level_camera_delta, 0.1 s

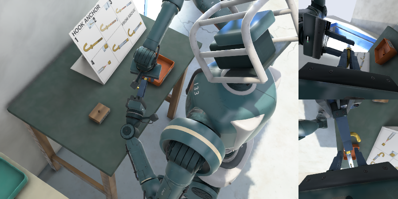R 49 1042 737, 8 96 27, -97 1 25, 38. L 39 1053 715, 25 -28 93, 21 95 23, 9. Base. Camera 2043, 5 85 52, 100 -6 0

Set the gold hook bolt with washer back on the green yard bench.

R500500500500501500462 L500500500500500500491
